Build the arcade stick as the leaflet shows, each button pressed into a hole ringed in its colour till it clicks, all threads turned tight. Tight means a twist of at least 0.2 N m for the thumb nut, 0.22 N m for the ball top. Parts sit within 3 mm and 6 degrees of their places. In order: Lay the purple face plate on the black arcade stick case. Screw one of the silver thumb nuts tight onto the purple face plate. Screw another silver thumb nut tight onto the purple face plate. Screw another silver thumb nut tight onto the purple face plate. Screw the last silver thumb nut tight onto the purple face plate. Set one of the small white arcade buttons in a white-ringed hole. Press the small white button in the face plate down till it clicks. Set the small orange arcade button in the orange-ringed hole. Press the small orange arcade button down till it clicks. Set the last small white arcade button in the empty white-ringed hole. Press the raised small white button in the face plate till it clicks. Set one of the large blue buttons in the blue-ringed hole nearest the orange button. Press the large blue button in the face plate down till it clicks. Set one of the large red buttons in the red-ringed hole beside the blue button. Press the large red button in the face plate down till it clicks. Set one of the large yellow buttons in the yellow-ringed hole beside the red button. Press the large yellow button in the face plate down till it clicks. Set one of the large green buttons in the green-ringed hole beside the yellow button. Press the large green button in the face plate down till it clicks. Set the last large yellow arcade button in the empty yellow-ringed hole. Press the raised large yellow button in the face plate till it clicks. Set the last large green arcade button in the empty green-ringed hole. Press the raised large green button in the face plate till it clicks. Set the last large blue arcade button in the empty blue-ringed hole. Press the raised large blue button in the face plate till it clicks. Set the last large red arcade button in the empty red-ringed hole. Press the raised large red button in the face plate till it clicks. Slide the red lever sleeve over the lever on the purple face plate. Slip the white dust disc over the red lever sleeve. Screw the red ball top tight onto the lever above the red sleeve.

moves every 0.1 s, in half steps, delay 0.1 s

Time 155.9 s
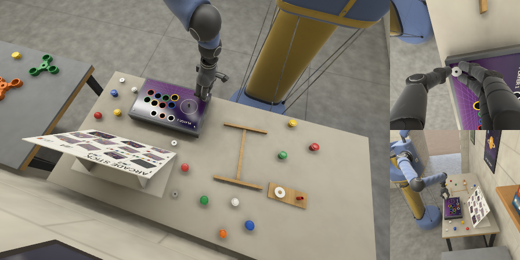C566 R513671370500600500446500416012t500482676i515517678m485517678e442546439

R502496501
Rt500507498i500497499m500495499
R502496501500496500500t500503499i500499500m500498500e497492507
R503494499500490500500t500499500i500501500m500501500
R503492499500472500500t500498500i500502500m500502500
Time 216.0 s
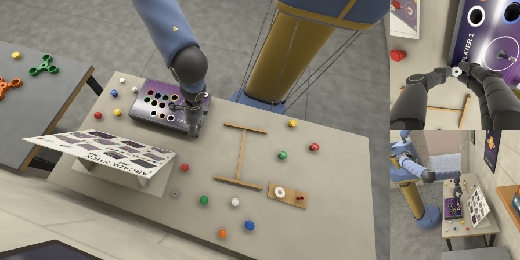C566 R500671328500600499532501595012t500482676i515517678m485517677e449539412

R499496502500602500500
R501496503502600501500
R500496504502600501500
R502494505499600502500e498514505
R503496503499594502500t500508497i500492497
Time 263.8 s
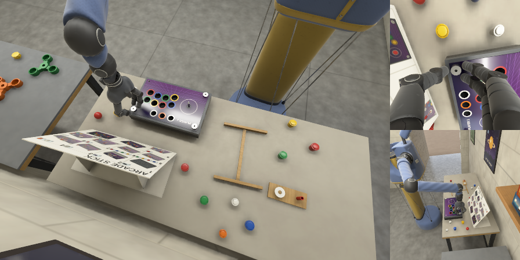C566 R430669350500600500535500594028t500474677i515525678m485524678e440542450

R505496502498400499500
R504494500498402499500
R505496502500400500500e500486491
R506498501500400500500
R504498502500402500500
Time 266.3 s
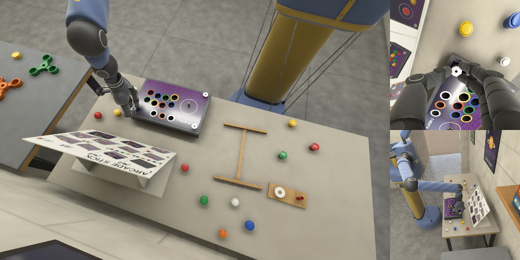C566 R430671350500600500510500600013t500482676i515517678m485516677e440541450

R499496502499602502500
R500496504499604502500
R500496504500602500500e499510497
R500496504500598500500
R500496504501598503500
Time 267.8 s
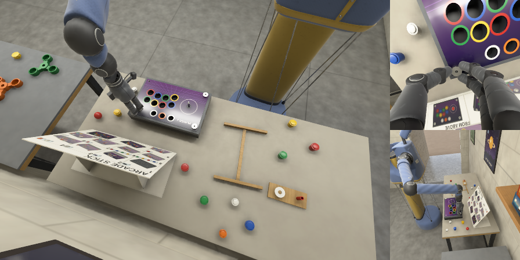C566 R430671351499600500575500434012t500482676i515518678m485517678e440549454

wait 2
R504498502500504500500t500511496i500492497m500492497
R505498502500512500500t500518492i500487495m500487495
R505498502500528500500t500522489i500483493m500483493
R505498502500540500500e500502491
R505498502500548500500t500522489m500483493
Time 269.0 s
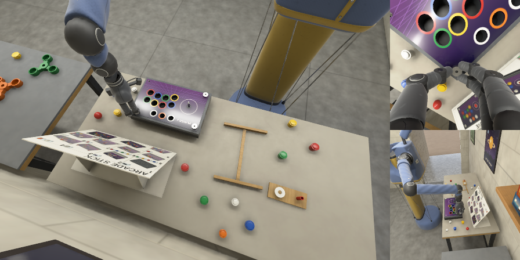C566 R430671352500600500526500404010t500483676i515516677m485517677e440551455

R506498501500536500500
R506498501500524500500
R504498500502518501500
R504498500500518500500e499498487
R502496501500496500500e501502498
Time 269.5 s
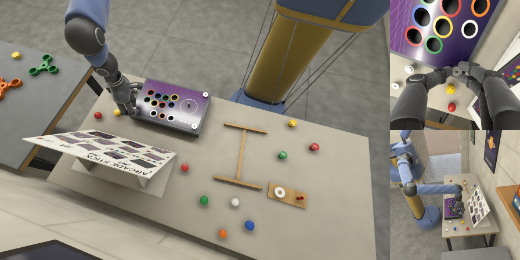C566 R430671352499600500501500400011t500483676i515516677m485517677e440551455

hold
hold
R504496502500502500500
hold
R504496502500504500500t500523489
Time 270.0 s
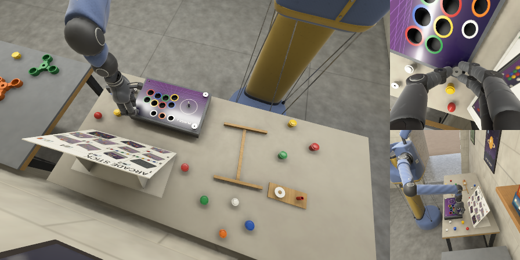C566 R430671352500600500504500400010t500484676i515516677m485517677e440552455

R504496502500512500500
R504496502500518500500
hold
hold
hold
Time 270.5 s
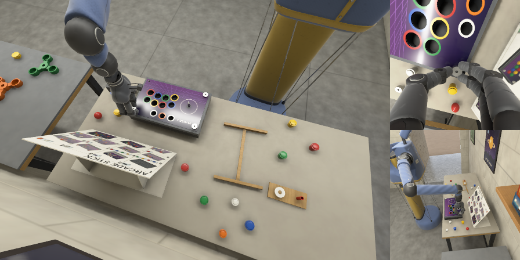C566 R430671352500600500496500400011t500483676i515516677m485517677e440552455

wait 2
Rt500516493i500488495m500487495
Rt500505498i500496499m500496499
Rt500499500i500501500m500501500
Rt500498500i500502500m500502500
Rt500497500i500503500m500503500
Rt500496500i500504500m500504500
R502498501499502502500t500493500i500507500m500506500
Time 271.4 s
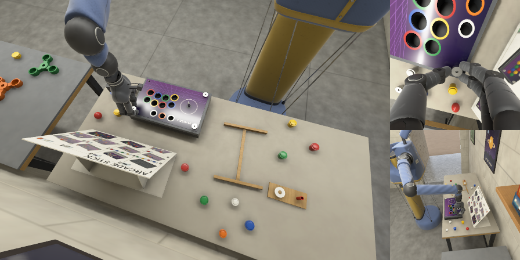C566 R430671352500600500496500400018t500480676i515520678m485521678e440552455

Rt500493500i500508500
Rt500494500i500507500
Rt500496500i500505500m500501500
R503494499t500497501i500503501
R503484499t500502500i500499500m500497499
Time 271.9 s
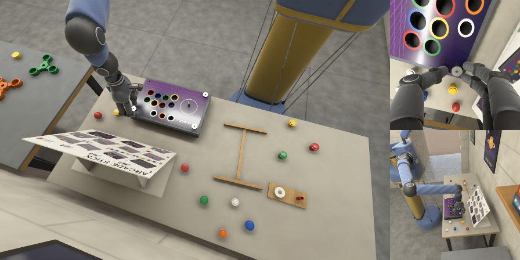C566 R430671352499600499495499400032t500472676i515528678m485526678e440552455

R503472503500496500500t500509498i500492499m500493498
R500452511500484500500t500516495i500487497m500489497
R493440521500468500500t500499501i500501501m500502501
R479440543500452500500t500492502i500504501m500506502
R467450564501438498500t500491503
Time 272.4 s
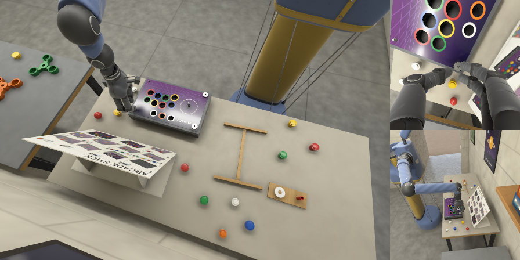C566 R429661355499600499511499401020t500479675i515522677m485521677e440548462

R455464585503430499500
R449476594502424501500
R449488595500422500500e505488577
R450496596501420498500
R453502591502420501500
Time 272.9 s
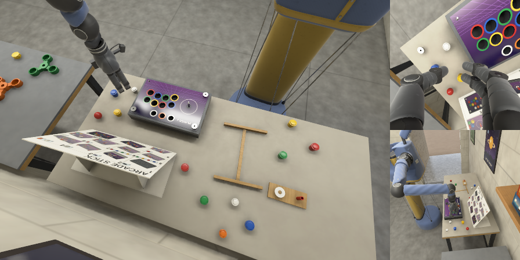C566 R416655377500600499570499429029t500473677i515525678m485525678e441544483

R454512589502418501500
R456522583500418500500
R461538572500418500500
R470552561500416500500
R483556538499422502500
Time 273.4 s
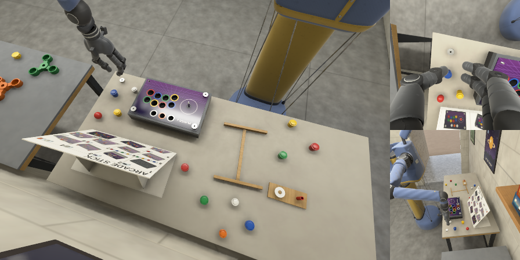C566 R404662399500600500600500496030t500473677i515525678m485525678e444546496

R492552523499432502500
R499538508499446502500
R501524503500462500500
R502514501500480500500
R504506502
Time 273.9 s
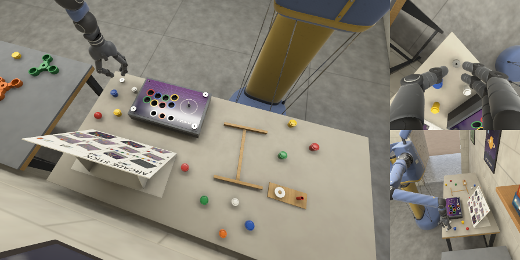C566 R402673403500600500590500544030t500473677i515525678m485525678e444547495

R504500502499500502500
hold
hold
hold
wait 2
R503494499
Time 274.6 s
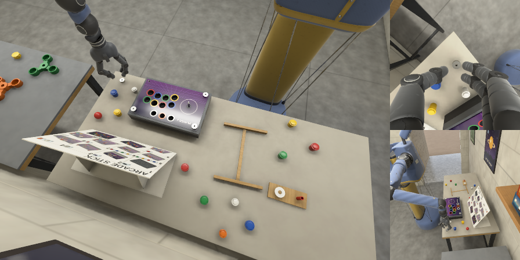C566 R402674403500600500589500545030t500473677i515525678m485525678e444548496

hold
hold
hold
R504504502e496496489
R504512502
R503524499
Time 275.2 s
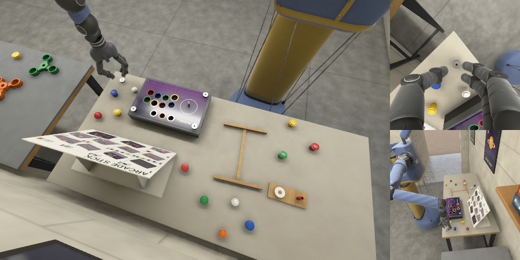C566 R402675403500600500589500545030t500473677i515525678m485525678e444547495

R504534502
R504534500
R504528500
R504520500
R504512502
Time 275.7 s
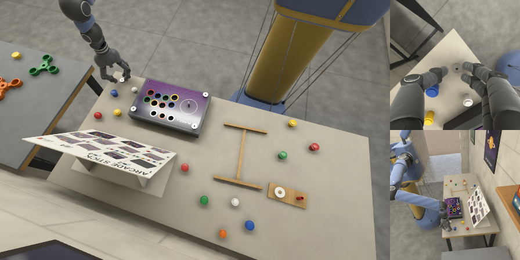C566 R402683402500600500589500545030t500473677i515525678m485525678e443549492

R503506503500500500500
R502502501
hold
hold
hold
Rt500508500i500492500m500492500
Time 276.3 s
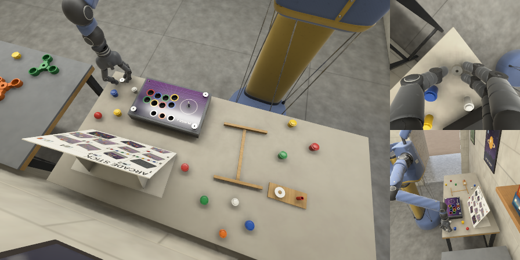C566 R402685403500600500589500545029t500473677i515525678m485525678e443549491

Rt500501500i500499500m500499500
Rt500505498i500497499m500496499
Rt500508497i500495498m500494498
Rt500509497i500493498m500492498
hold
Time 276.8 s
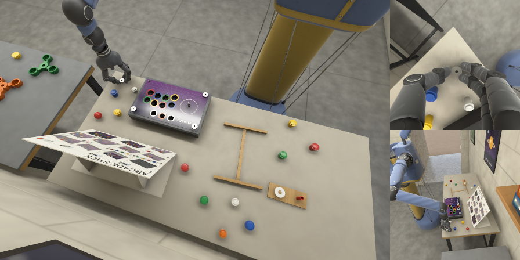C566 R402685403500600500589500545014t500482675i515519677m485518677e443549491

R502490501500490500500
R504480502500474500500t500505499
R506462501500456500500
R511442500500440500500
R521430496500424500500m500495499
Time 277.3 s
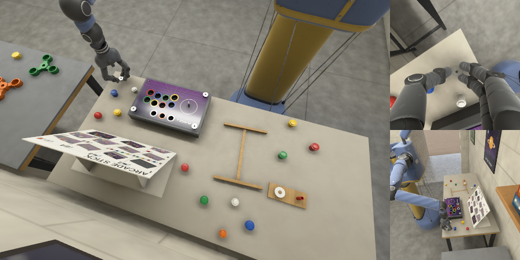C566 R403679402500600500572500569013t500482675i515518677m485518677e444548494

R537426490500412500500t500505498i500496499
R555434485501402498500
R572450482501396498500
R588468476501392498500
R602482473501390498500e495494491
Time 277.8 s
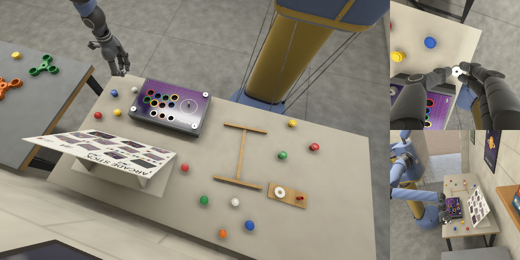C566 R418664398499600499491500600013t500482675i515518677m485518678e445546499

R604492472501392498500e495496482
R597496473501398498500e496498480
R583502480501406498500e496504480
R566504484499416497500e495502482
R547508488499432497500
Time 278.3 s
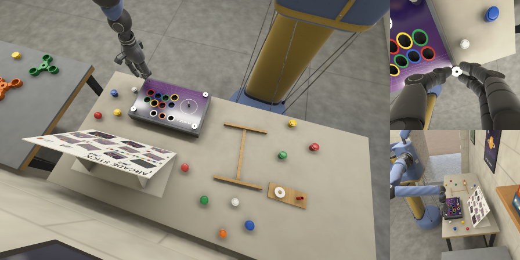C566 R441665392499600500417499555013t500482675i515518677m485518678e444545494

R529510493501446498500
R515512500501464498500
R506508501
R502502501
hold
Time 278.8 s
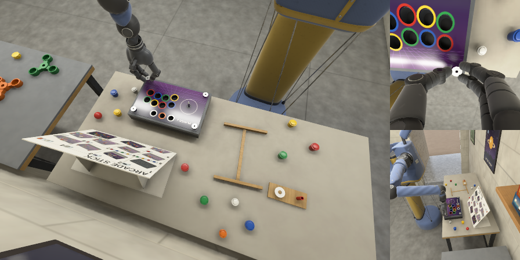C566 R444667391500600500404500530013t500482675i515518677m485518678e443545493

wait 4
R502498501
R503498503
R503500503
hold
R502500501
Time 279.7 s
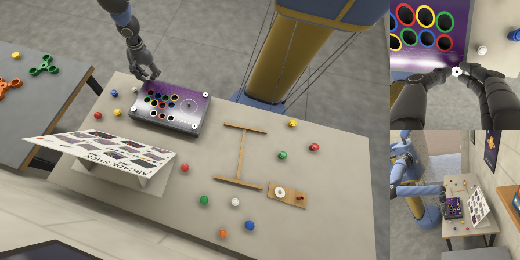C566 R444668391500600500405500530013t500482675i515518677m485518678e443546493

R502502501
R504504502
R504504502
R504504502
R502504501
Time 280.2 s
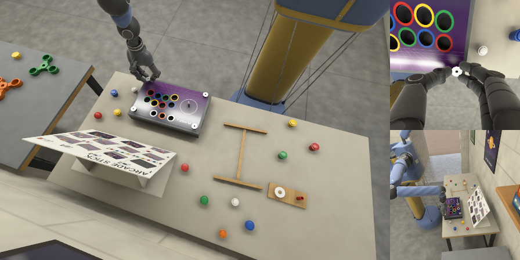C566 R444670391500600500405500530013t500482675i515518677m485518678e443546492

R502502501
R502496501
Rt500507498i500498500m500495498
hold
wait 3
R502496501500510500500
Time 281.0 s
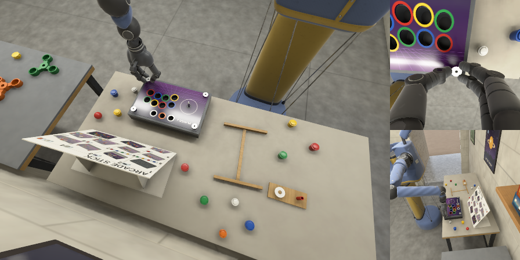C566 R444670391500600500405500530013t500482676i515518677m485517677e443546492

R504496502500522500500
R503496499499540502500
R503496499499558502500
R503496499500578500500
R501498498500592500500
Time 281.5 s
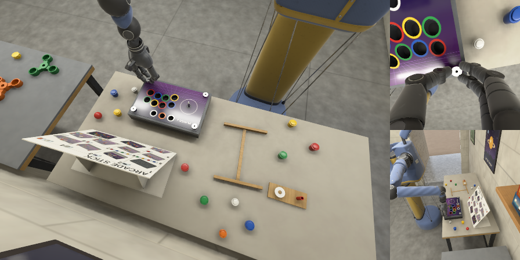C566 R444670391500600500426500567013t500482676i515518677m485517677e443546492

R501498498502598501500
R500496500502600501500
R500496500499600502500e498498495
R499498502499600502500
R499496502499600502500
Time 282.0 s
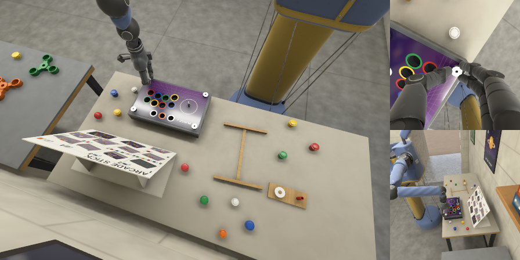C566 R443670390500600500506500600013t500483675i515518677m485518677e443546492

R499498502500600500500
R499498502500600500500
R501496503500600500500
R501496503502598501500
R501496503502598501500e498496499
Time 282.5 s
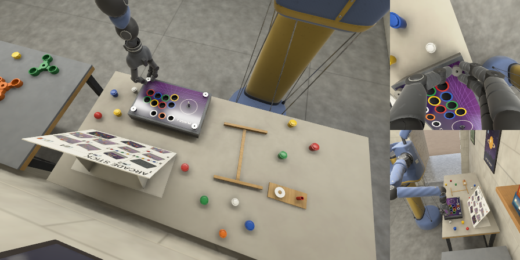C566 R443670391500600500578500563013t500482676i515518677m485518677e443547493

R501498503499600502500
R503496503499600502500
R502496505500600500500
R503498503502600501500
R503498503502600501500
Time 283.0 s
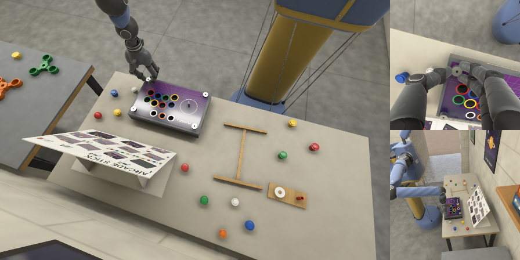C566 R442670391500600500598500478013t500483676i515518677m485518677e443547493

R505496502499600502500
R505498504499600502500
R505498502500598500500e498496499
R505498502500598500500
R505496502500598500500
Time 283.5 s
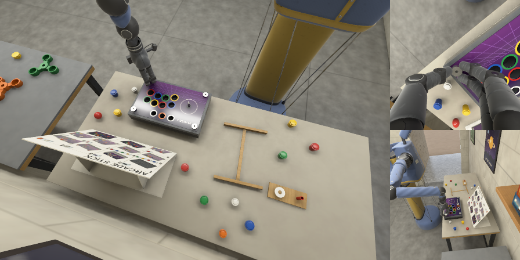C566 R443670392500600500535500406013t500482676i515518677m485517677e443547494

R505498502500598500500
R506498501500598500500
R506496501501596503500
R504496500501596503500
R505498498500596500500
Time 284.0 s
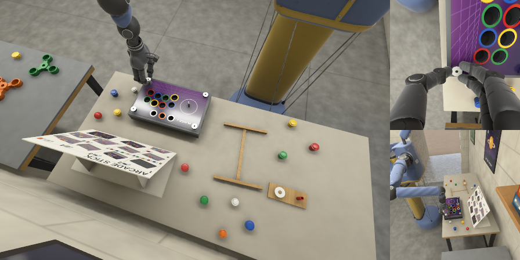C566 R444670392500600500450500413013t500483676i515518677m485517677e443548494

R505498498500600500500e498496499
R504496500499596502500
R503498499499582502500
R503498499500564500500
R503496499500536500500
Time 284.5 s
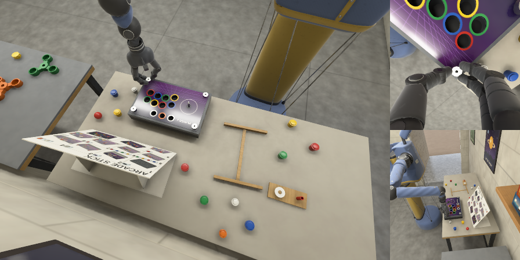C566 R444670392500600500404500474013t500482676i515518677m485517677e443548494

hold
hold
Ri500496499m500496499
Rt500505498i500497499m500497499
R502496501500498500500t500502500i500499500m500499500
R502496501500490500500t500499500i500501500m500501500
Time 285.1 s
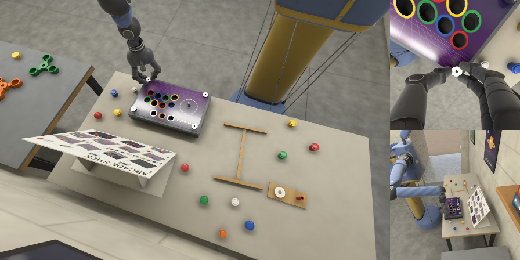C566 R444670392500600500402500479013t500482676i515518677m485518677e443548494

R500494500500472500500t500498500i500502500m500502500
R500494500500450500500t500497500i500504500m500504500
R502494501500428500500t500497500i500504500m500504500
R503496503500412500500t500498499i500502500
R503496503500406500500
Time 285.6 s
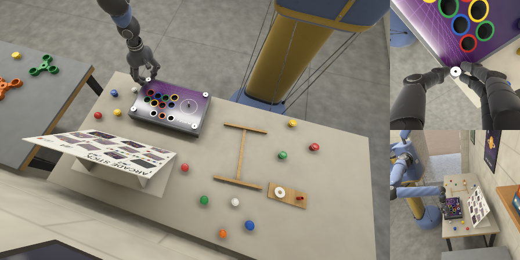C566 R444669392500600500425500434022t500478676i515522677m485522677e443548494

R501496503500402500500t500498500i500501500e498492499
R500496500500402500500m500501500
R500496500500404500500t500498501i500502501
R501498503501402498500t500498501m500502501
R499496502500402500500
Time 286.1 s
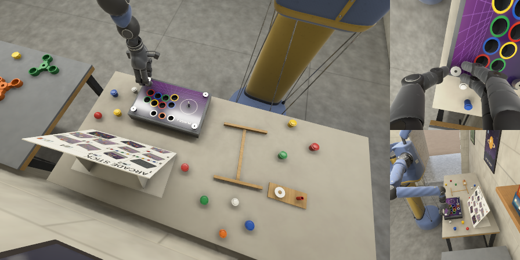C566 R443669392500600500504500400026t500475676i515524678m485523678e443547494

R500496500500404500500
R502498501500404500500
R503496499500402500500
R501496498500404500500
R501496498500404500500
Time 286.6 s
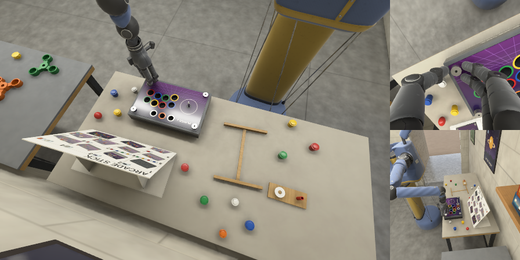C566 R443669392500600500580500440027t500474677i515524678m485524678e443548493

R503498499500404500500e497492497
R503498499500402500500
R503494499500402500500
R504496502501402498500
R503496499501404498500
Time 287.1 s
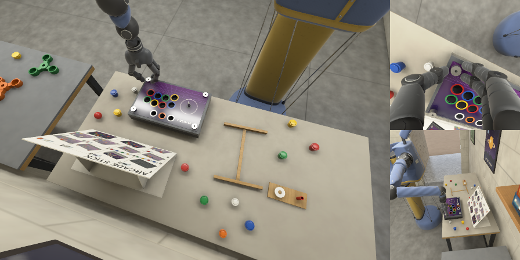C566 R443669391500600500597500524027t500474677i515524678m485524678e443547493

R503498499500404500500
R504498500498404499500
R504496500498404499500
R504496500500402500500
R504496500500402500500e498496495
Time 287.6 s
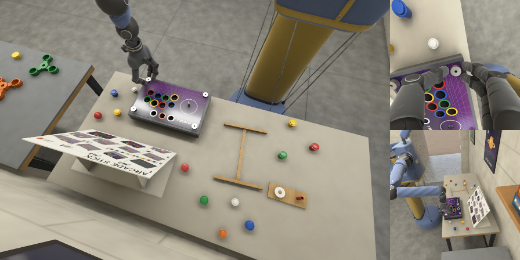C566 R443669391500600500543500590027t500474677i515524678m485524678e443547493

R504496500500402500500
R504496500498404499500
R505498502500404500500
R505496502500402500500
R505496502500402500500
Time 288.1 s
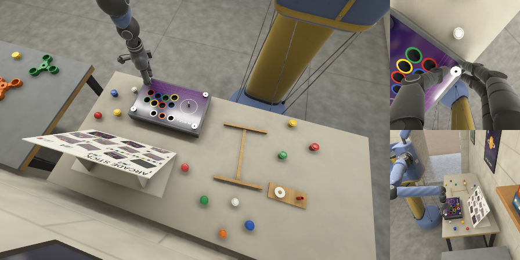C566 R443669391500600500457500590027t500474677i515524678m485524678e443547492

R505496502501404498500e498496499
R504496502501404498500
R502496501498404499500
R503500503498416499500
R503500503500434500500
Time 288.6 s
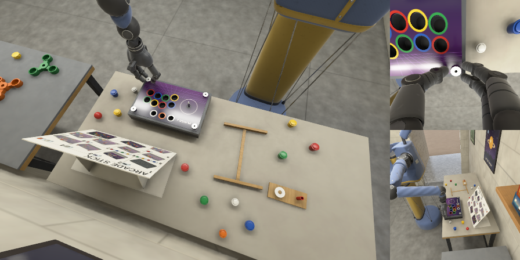C566 R444670391500600500404500528027t500474677i515524678m485524678e443546493

R504502502500458500500
R504504502
hold
hold
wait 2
R504496502500502500500t500505500i500495500m500494500
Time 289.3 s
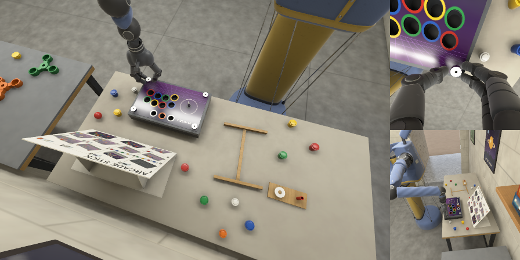C566 R444671391500600500400500510027t500474677i515524678m485524678e443547493

R504494502500504500500
R504494500500506500500t500505500i500495500m500494500
R503494499500512500500t500505500i500495500m500494500
R503494499500532500500t500501500i500499500m500499500
R503494499502556501500t500504498i500497498m500496498
